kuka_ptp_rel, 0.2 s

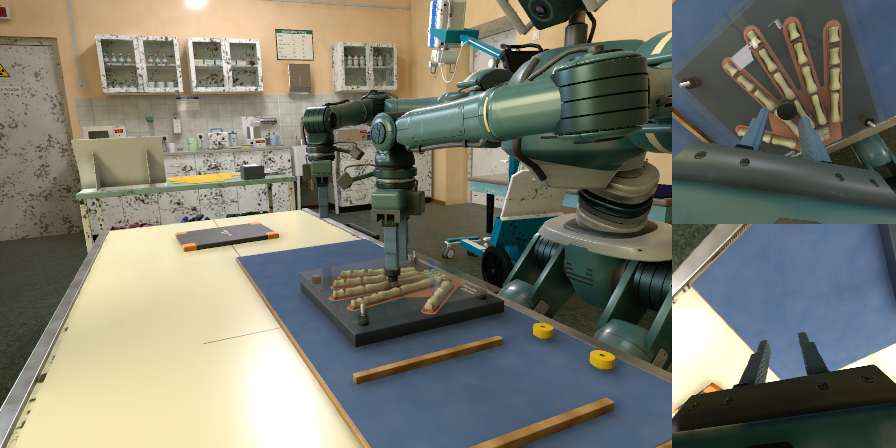R joints 99 64 -103 107 92 -84 63, 436 -315 849, 0 0 -100, 35 94 0, 40. L joints 88 19 -95 97 -92 85 32, 430 22 819, -1 0 -100, -72 -70 1, 42. Torso joints 291. Base. Camera 783 657 1034, -35 -91 -21, -93 37 -4

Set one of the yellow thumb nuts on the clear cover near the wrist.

L: PTP_REL {A1 0.61, A2 5.78, A3 0.21, A4 7.08, A5 0.09, A6 0.45, A7 1.27}
